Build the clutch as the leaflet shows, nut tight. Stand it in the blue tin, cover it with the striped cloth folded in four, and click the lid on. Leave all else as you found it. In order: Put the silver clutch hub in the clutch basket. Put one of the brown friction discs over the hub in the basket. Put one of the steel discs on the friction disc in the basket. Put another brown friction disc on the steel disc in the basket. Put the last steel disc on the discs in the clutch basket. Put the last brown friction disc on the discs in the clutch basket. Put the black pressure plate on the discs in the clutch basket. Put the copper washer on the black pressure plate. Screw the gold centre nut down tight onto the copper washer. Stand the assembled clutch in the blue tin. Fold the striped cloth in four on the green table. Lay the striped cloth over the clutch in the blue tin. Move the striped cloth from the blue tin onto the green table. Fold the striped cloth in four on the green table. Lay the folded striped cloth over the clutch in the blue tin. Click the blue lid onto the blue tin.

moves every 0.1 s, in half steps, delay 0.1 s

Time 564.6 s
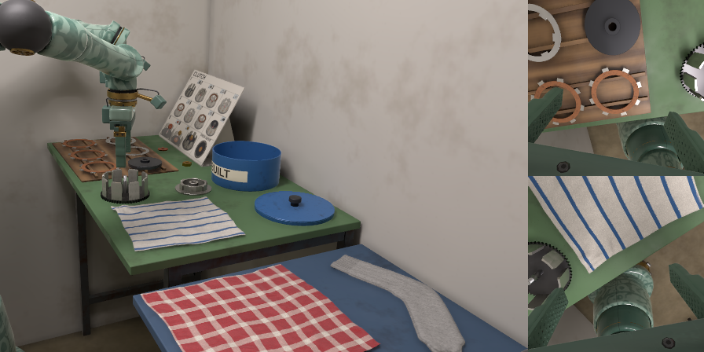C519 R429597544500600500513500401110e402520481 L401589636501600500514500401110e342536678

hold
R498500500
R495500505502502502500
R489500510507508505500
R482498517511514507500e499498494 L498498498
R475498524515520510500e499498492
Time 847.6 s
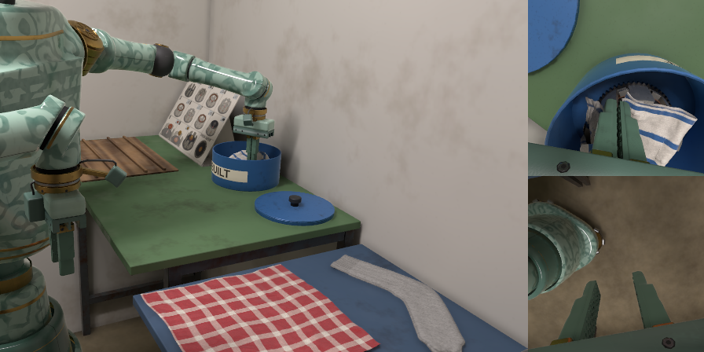C519 R432605429500600500555500417036e397544366 L504614617501600500410501544002e433548628

L498458498
L498468498
L500482498
hold
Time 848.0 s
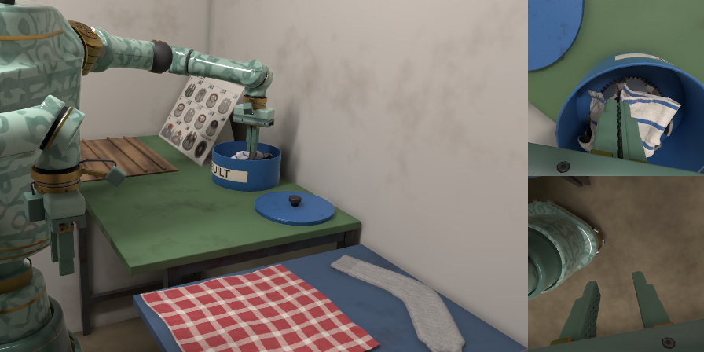C519 R432605429500600500555500417036e397544366 L504607617501600500410501544002e432546629

hold
hold
L498486498
L497472496
L495452495
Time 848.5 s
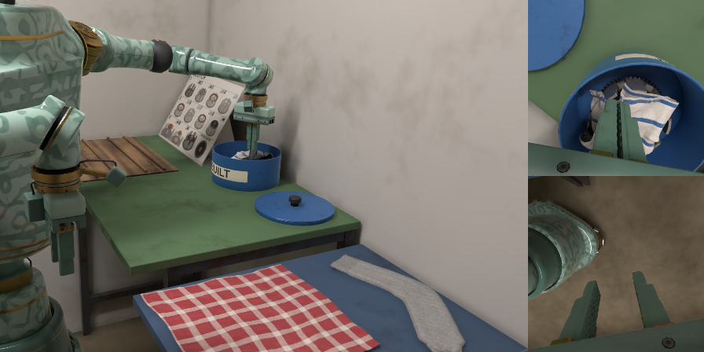C519 R432605429500600500555500417036e397544366 L504604617501600500410501544002e432545629

L495436493
L495428491
L494428489
L494430483500498500500
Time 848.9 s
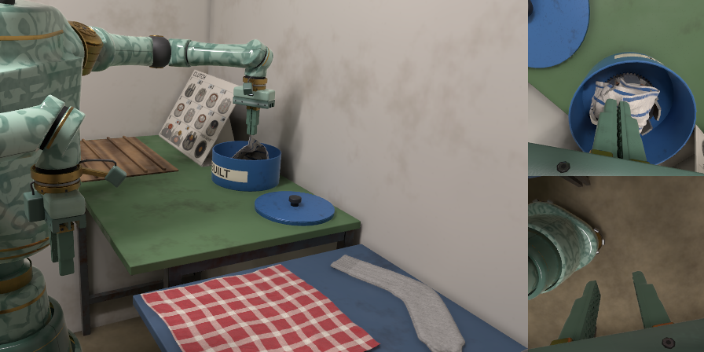C519 R432605429500600500555500417036e397544366 L503591615501600500410501544002e431542629

L491430475
L487434465500496500500
L486438453500496502500
L484444440500494502500
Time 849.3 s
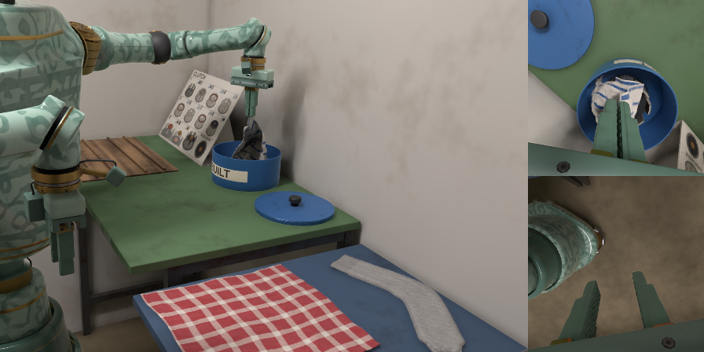C519 R432605429500600500555500417036e397544366 L500577608501600500409501541002e432539629

L481450430498494500500
L478460422498492500500
L475466419500490502500
L476470414500490502500
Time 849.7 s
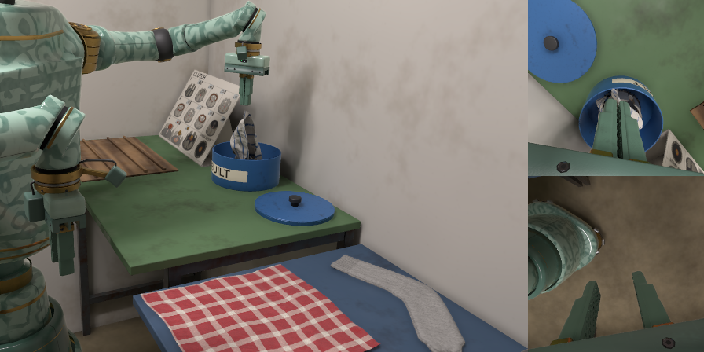C519 R432605429500600500555500417036e397544366 L495567591501600501406501535002e436537627

L476470414498490500500
L476474414498490500500
L475476415498490500500e530476480
L475480415498488502500e533470475
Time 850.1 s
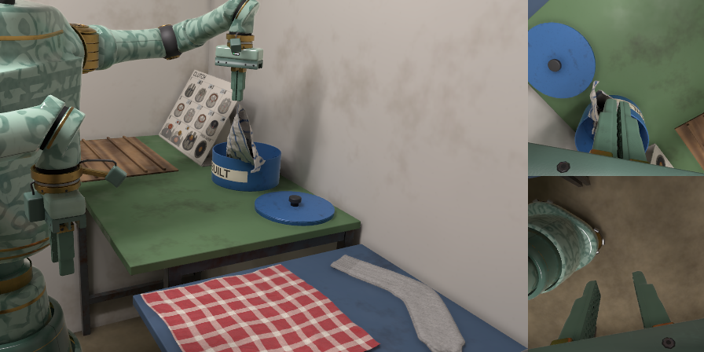C519 R432605429500600500555500417036e397544366 L491562575501600500404501529002e442534623

L477482416498488502500
L477488418500488500500
L478492422500490500500
L478494422498490500500
